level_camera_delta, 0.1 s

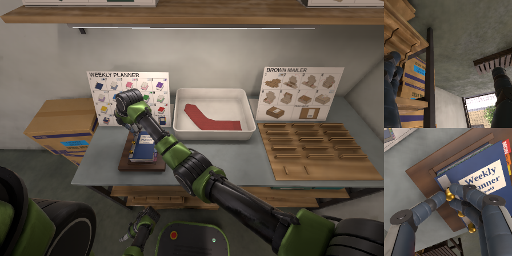R -281 614 445, 3 100 -2, 91 -4 -41, 3, tips 0 -11 145, 12 11 146, -12 8 146. L -349 1062 88, -48 87 14, -52 -16 -84, 126, tips 0 75 145, 12 -74 147, -12 -74 147. Base. Head 6 53. Camera 1522, 0 80 61, 100 0 0

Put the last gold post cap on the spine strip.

R499507500500500500497t500507497i500493497m500493497 L500500500 B500500500 E500500
